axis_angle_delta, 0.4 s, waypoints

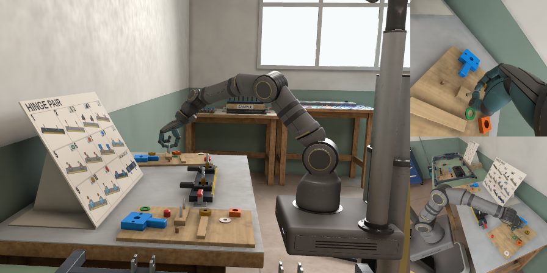R 567 -228 46, 0 0 -100, 100 1 0, 0, tips 15 29 90, 16 43 92, 5 37 57. Base. Camera 336 1143 327, 7 -98 -17, -100 -7 2

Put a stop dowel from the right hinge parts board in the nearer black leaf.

position: -3.3 4.8 5.0; rotation: -0.02 -0.10 0.99 8.3; gripper: 0.0; thumb: 0.0 0.3 -0.1; index: 0.0 -0.2 -0.2; middle: 0.0 0.0 -0.2
base: 0.0 0.0 0.0
